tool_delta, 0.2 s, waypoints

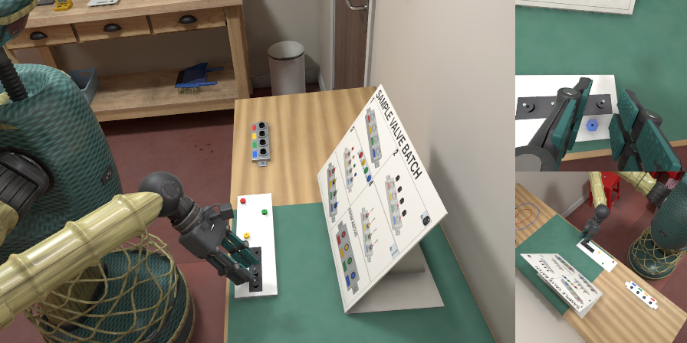R -100 706 550, 59 79 -18, -30 0 -96, 31. Base. Camera 766, -6 64 77, 99 10 0

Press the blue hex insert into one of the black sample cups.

R499501501484500521500 B500500500
